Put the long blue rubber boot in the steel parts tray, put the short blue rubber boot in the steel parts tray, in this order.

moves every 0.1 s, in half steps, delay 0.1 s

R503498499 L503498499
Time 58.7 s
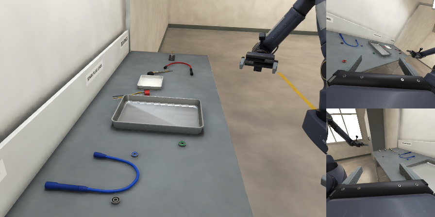C527 R590572493463507408407501538110e649501528 L581570351438507578571462559110e657499320

B504501496
B513503485
R498500499 B525506472
B538508458
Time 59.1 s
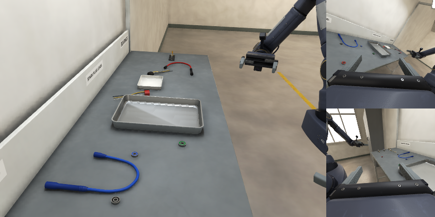C527 R588572495458507409409501542110e648501527 L574569354442507581573462556110e648499319

B548510447
L496502500 B555511439
B559512434
B561512432
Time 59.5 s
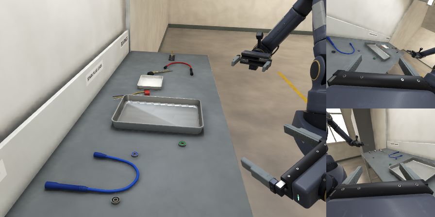C527 R580572501443507418418501558110e645501522 L540570365457507590582462542110e607499318

B559511434
B557511436
R502500501 B549510446
B540509455
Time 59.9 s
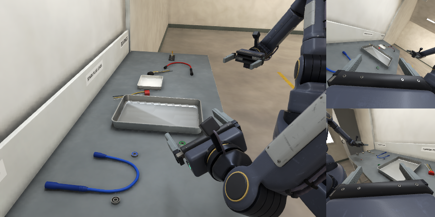C527 R573572509428507431430501572110e641501518 L508570383475507597589461526110e565499324

B528506468
B517504481
hold
hold
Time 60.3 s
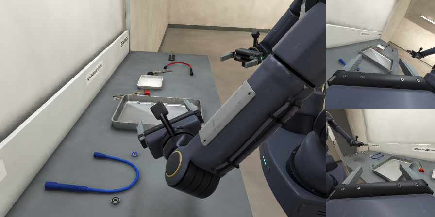C527 R571572513424507435435501576110e640501517 L499570391481507598590461520110e552499328

hold
hold
hold
hold
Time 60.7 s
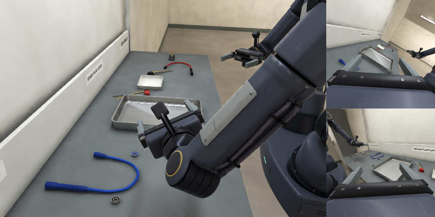C527 R571572513424507435435501576110e640501517 L499570391481507598590461520110e552499328

hold
R479508493502502496460 L492504498496496498460
R453516487504506493460 L478512495491492495460
R427522480507510490460 L465518493485488494460
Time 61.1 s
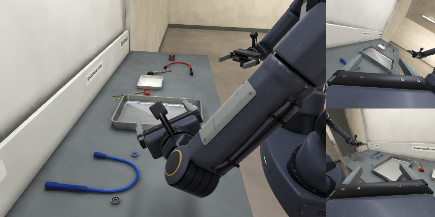C527 R566574511423510437437502577110e638502518 L497571391478511597589461524110e552499329

R411526476509512487500 L458520494481484493500
R403524470507514486460 L456520493481482493460
R402522467507516486460 L458520494481484493460
R405520466507516486466 L459518492482484491500
